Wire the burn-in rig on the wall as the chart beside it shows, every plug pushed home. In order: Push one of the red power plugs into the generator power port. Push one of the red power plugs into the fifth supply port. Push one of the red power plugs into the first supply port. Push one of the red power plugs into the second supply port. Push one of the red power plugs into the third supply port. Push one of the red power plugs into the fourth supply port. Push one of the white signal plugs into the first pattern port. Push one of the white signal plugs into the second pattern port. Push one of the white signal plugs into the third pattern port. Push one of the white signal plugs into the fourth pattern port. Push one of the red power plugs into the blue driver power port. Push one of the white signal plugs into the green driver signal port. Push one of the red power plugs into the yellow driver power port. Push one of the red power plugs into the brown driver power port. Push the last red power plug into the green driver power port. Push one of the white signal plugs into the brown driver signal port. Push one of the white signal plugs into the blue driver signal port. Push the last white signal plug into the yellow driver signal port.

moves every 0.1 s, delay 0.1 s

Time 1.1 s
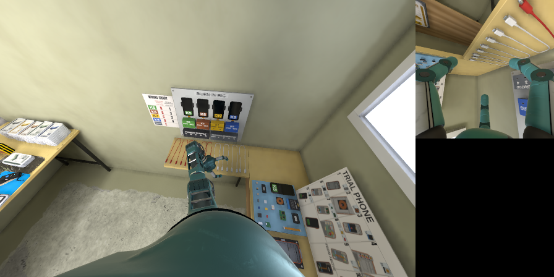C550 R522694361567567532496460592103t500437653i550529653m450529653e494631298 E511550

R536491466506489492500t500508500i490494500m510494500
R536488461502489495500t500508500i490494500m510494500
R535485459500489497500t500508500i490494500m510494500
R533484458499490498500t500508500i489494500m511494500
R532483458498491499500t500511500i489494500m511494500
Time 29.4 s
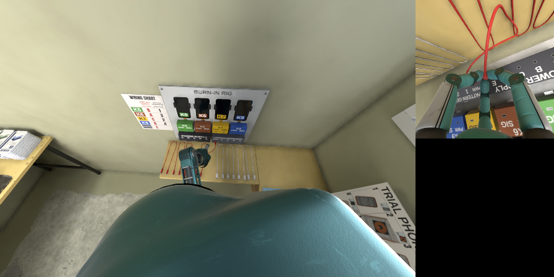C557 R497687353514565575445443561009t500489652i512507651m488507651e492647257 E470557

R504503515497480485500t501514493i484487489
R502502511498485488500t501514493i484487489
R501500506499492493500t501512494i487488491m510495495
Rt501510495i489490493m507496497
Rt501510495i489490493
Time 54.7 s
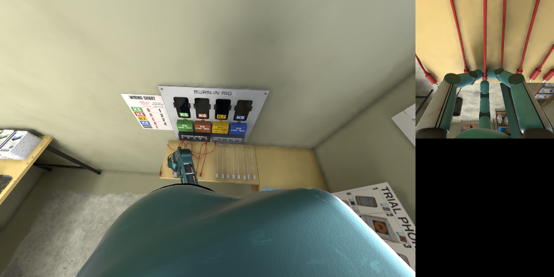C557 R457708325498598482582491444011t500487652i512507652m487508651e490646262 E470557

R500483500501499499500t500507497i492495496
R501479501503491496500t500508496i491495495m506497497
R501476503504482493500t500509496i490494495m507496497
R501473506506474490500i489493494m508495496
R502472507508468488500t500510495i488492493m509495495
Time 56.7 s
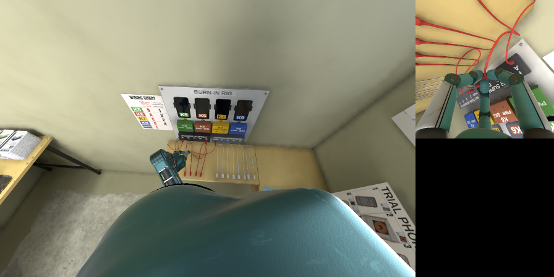C557 R468686346525563573480430568010t500488652i511506651m488507651e485646261 E470557

R505503522493470478500t501514493i485488490m513493493
R504503525493471480500t501514492i484488489m514492492
R503503526494473482500t501514492i484488489
R502503522496478485500i484487489
R501502517497484488500t501514493i484487489
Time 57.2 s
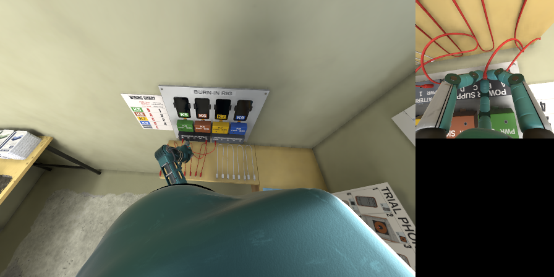C557 R471687359509566575425455548009t500488652i511506651m488507651e484644266 E470557

R500501509499491493500t501514493i484487489
R500500503t501509496i490490493m507496496
Rt501510495i490490493
Rt501510495i490490493
Rt501510495i490490493
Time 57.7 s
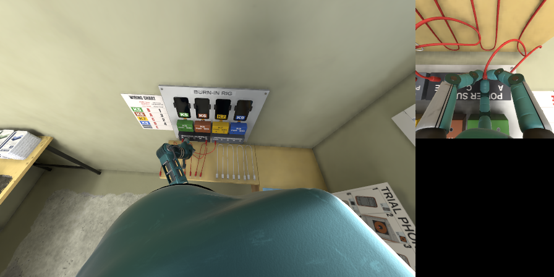C557 R471688363506567574416463540010t500488652i511506651m488507651e483644268 E470557

R500500503500501500500t501510495i489490493
R500500507t501510495i489490493
R500500508t501510495i489490493
R500499506t501510495i489489493
R500499504t501510495i489489493
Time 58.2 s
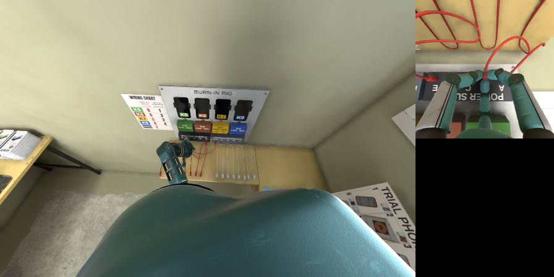C557 R471688365506567574416463540010t500488652i511506651m488507651e482643270 E470557

R500500503i488493493m510494494
R500499503t500511495m511494494
Rt500512494i486492492m513493493
R500498502503500500500t500514493i484491490m514492491
R500498501507500500500t500515492i482490489m515491490
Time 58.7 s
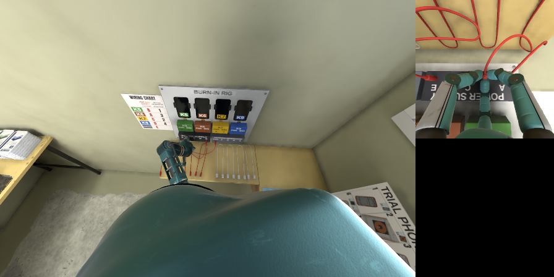C557 R471688366506567574416463540009t500488652i511506651m489507651e482643272 E470557

R500498500512501500500
R500498500516501499500
R500498500513500499500
hold
R500500501t500514493i483490490m509495494
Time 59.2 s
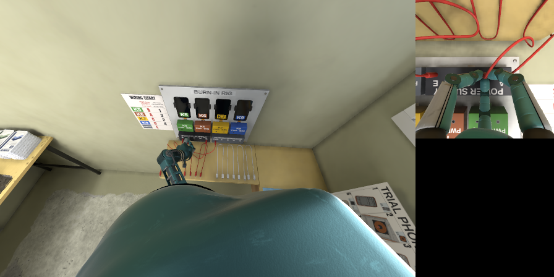C557 R471687366507550586416457533005t500488652i511506651m493504648e484645266 E470557

R500500501i484491490m508495495
Ri483490489m510494494
R500500501502500500500t500520488i476486483m516491488
R500502501505500500500t500522486i474485480m518490486
R500502502506500500500i473485480m518489486
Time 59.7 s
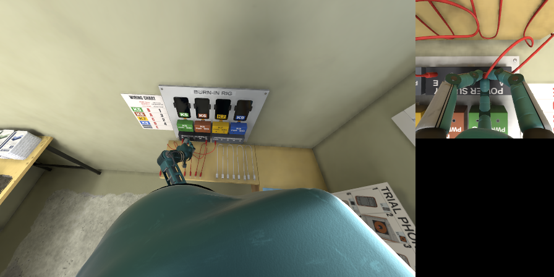C557 R471687366507548587416456532004t500488652i511506651m494504648e484645265 E470557

R500502503
R500502504t500522487
R501501506
R501501506
hold
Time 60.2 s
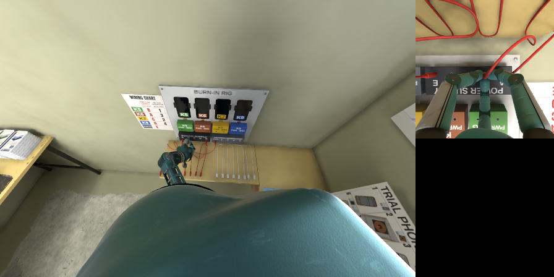C557 R471687367507545589416455530004t500489652i511506651m494503648e485645265 E470557

hold
R501502507501499500500
R501502509502498499500
R501502510
R501502511501500500500
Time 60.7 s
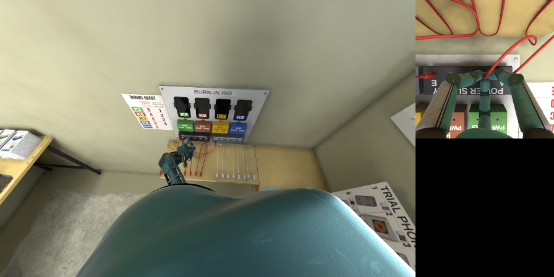C557 R471687368506543590415455527004t500489652i511506651m494503647e485645265 E470557

R501502513
R501502512
R501502511
hold
hold
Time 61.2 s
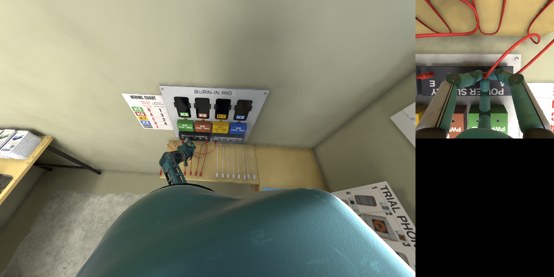C557 R471687370506542590415455527004t500489652i511506651m495503647e485645267 E470557

R501501505
R501500500
R500500498
R500500496
R500500496
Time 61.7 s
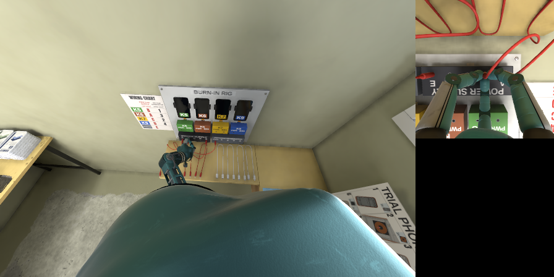C557 R471687367506542590415454527004t500489652i511506651m495503647e485645263 E470557

Rt500520488i476486483m515491489
Rt500522487i473485480m517490487
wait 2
R500500498t500515491i480489487m511494493
R500500500t500502497i494497496m498501500
Rt500493501i504503501m489506505
R500500499t500492501i506504501m487507505
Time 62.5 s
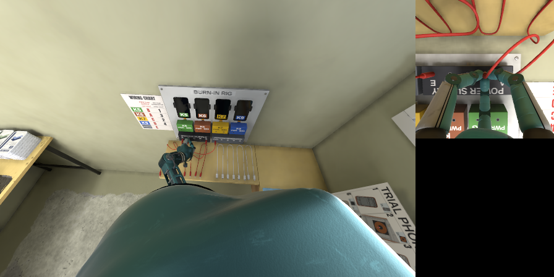C557 R471687368506542590415454527004t500488652i511507652m495503647e485645263 E470557

R500499494t500493501i507504501m488507505
R500497487t500496500m495503502
R499490480t500499500i505503501
R497483475499499499500t500501500i502501501
R493481476493494496500i499499500
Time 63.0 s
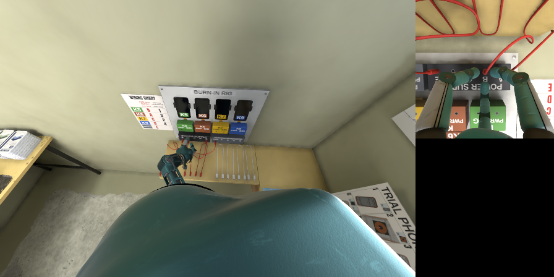C557 R471685362506543590415455527025t500479652i518511652m482510653e487646259 E470557

R488482480487489491500
R479485480482483486500
R470488479478477483500
R467492479476475482500
R466495481476474482500
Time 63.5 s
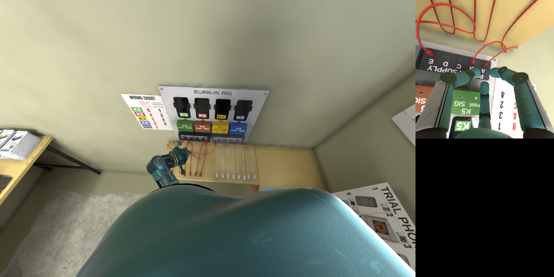C557 R461676350495565576403478513023t500480653i518510653m483510653e486646257 E470557

R465498481476473483500
R466502480475473484500
R466508479476473485500
R466515478477472485500
R468526479479472485500
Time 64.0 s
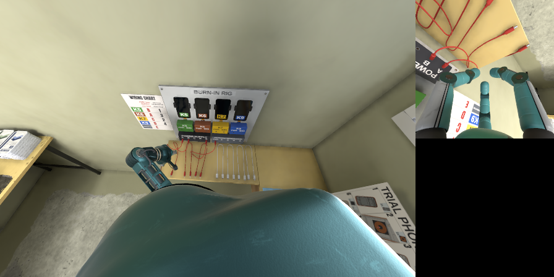C557 R442677337492594534406504466023t500480653i517510653m483510653e475642267 E470557

R470536480482473486500
R476541483486476489500
R482541486490480491500
R488535490493484494500
R493527494495487496500
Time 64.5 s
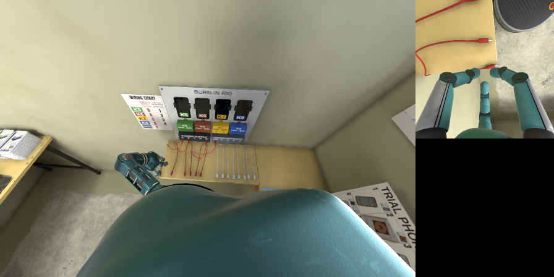C557 R428697326509600503434508425023t500480653i517510653m483510653e463638271 E470557

R497516498497493498500
R499505500
hold
hold
hold
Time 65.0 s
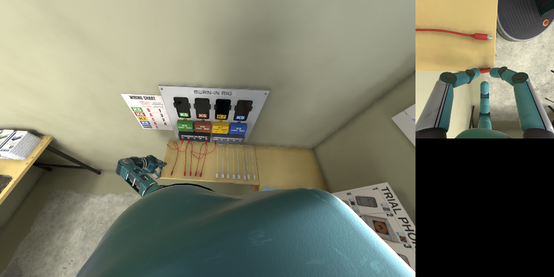C557 R426704325513599499444506418023t500480653i517510653m483510653e461636272 E470557

R500502500500500494500
R499504500499500488500
R497504501499500486500
R498504501499500487500
R499505500500500491500
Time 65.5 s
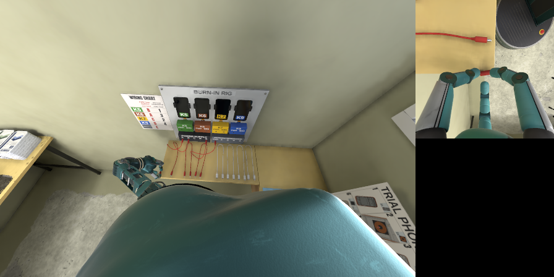C557 R426706325527596498445513418023t500480653i517510653m483510653e452630276 E470557

R500506499
R504505500
R508502501
R511501502
R511501502
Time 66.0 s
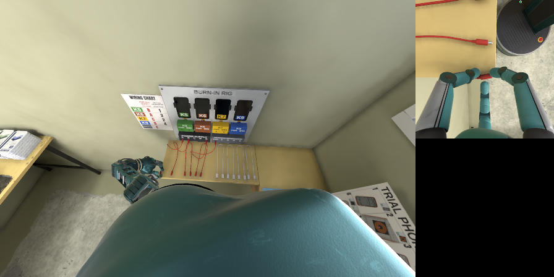C557 R428708325534594498446517418023t500480653i517510653m483510653e446624280 E470557

R510500502
R510500502
R511500502
R511500502
R506497501
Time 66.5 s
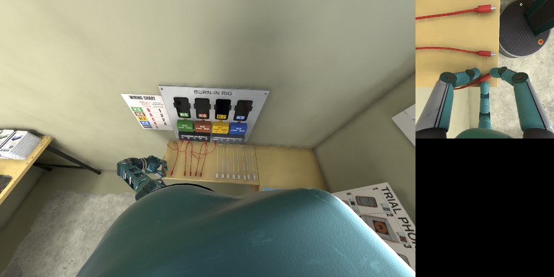C557 R434708326534594497446517418023t500480653i517510653m483510653e453630277 E470557

R501493500
R498491500
R498492499
R499494499
hold
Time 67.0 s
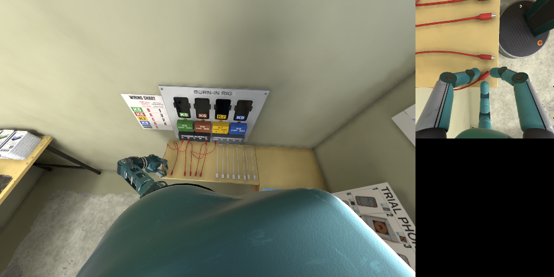C557 R434704326534594498446517418023t500480653i517510653m483510653e455632276 E470557

hold
hold
hold
hold
R502493501502507507500
R503486502504514514500
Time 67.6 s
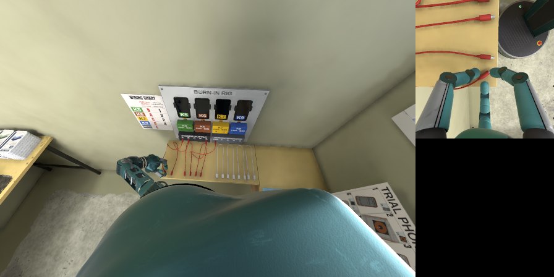C557 R434704326534594498446517418023t500480653i517510653m483510653e456632276 E470557

R506480501507519520500
R508475500510523524500
R510474499512525525500
R511475499513526524500
R511477500514527524500
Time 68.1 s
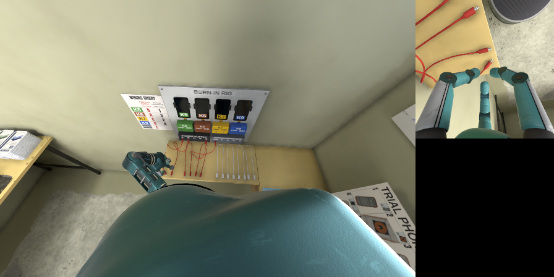C557 R436693327496600508416501445023t500480653i517510653m483510653e471641268 E470557

R511479501514528523500
R512482501512529523500
R512484502510530523500
R512486502508530523500
R512488502506530523500
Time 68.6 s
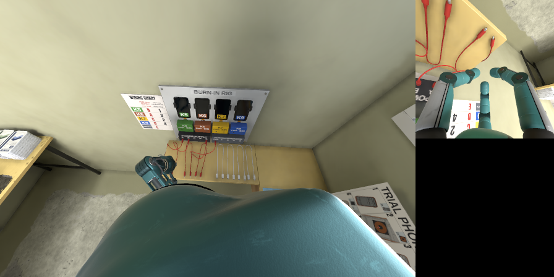C557 R442681328468585542406468492023t500480653i517510653m483510653e486646256 E470557

R513491502503531523500
R513493501501531523500
R512495500499531523500
R512496499496531523500
R513497498494532522500
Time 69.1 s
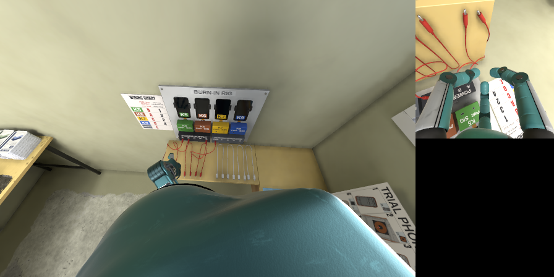C557 R449676329468567567438432538023t500480653i517510653m483510653e494647248 E470557

R513499498492532521500
R512500498491532520500
R512501497490532519500
R513502497490532519500
R513502498489533518500
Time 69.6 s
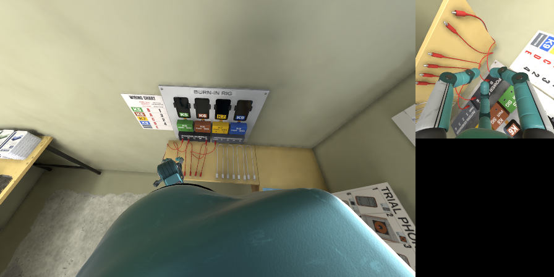C557 R456675328485568572502427569023t500480653i517510653m483510653e495647245 E470557

R513503498488534516500
R513505498488534514500
R513507498487534512500
R512508499487534511500
R512510499487535510500
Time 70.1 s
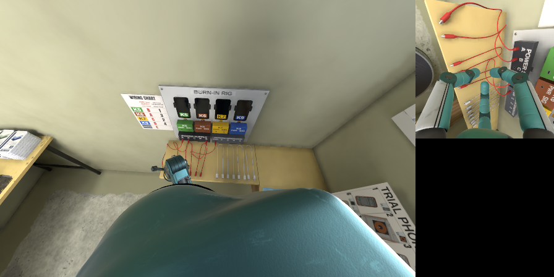C557 R464678326507581558564452560023t500480653i517510653m483510653e494647247 E470557

R512512499486535510500
R511514499486535509500
R510516500486535508500
R509518500485535508500
R508520500484534509500
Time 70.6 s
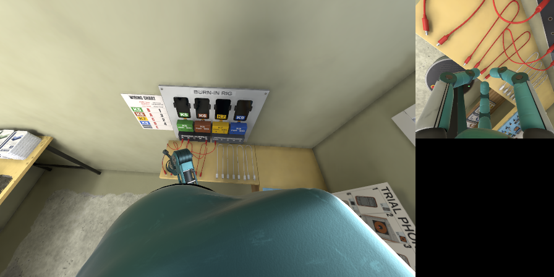C557 R470685325519595525596477513023t500480653i517510653m483510653e493647252 E470557

R507522500485532509500
R506521500486529509500
R505518500488523509500
R504514500491517508500
R502508500495510505500
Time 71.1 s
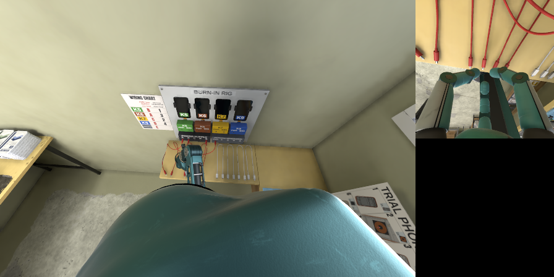C557 R474697324506599489592490462023t500480653i517510653m483510653e493646259 E470557

hold
R500500500
hold
R500502500
R501511502500501500500
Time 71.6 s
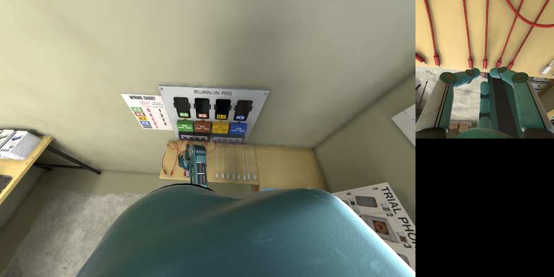C557 R474699324500599484589492454023t500480653i517510653m483510653e494646259 E470557

R501521503500502500500
R500521502500502500500
R500515501
R500509500500501500500
R500505500
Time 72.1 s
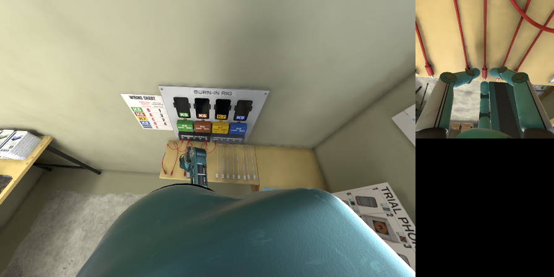C557 R474707325500599484587492452023t500480653i517510653m483510653e493646260 E470557

R500504499
R500504498
R500504498
Rm501499500
hold
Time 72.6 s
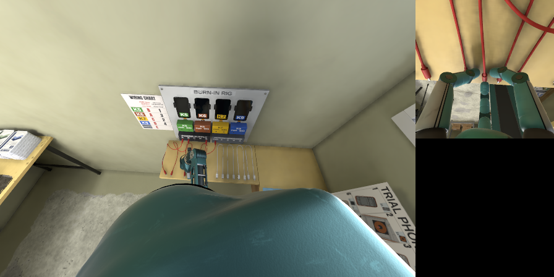C557 R474709324500599483587492451024t500480653i517510653m482510653e493646260 E470557

hold
Rt500505500i496497500
hold
Rt500505500i496497500
Rt500505500i495497500
Rt500505500i495497500
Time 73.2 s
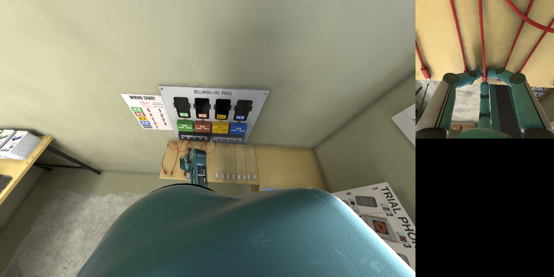C557 R474709324500599483587492451018t500485653i514508653m482510653e493646260 E470557

Rt500502499i497498499m503498499
Rt500504497i495497496m507496497
hold
hold
Rm506497498
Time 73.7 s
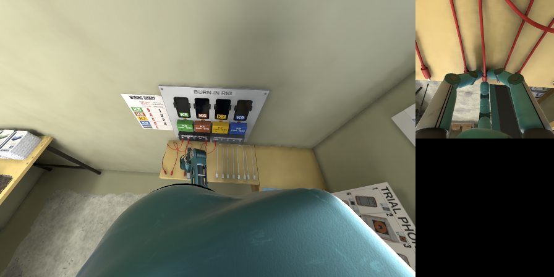C557 R474709324500599483587492451015t500487652i512507652m483510652e493646260 E470557

hold
hold
R500498500t500505498i494497497m507496497
R500493500i494497497
R500487500i493497497
R500482501501499499500t500506497i492496496
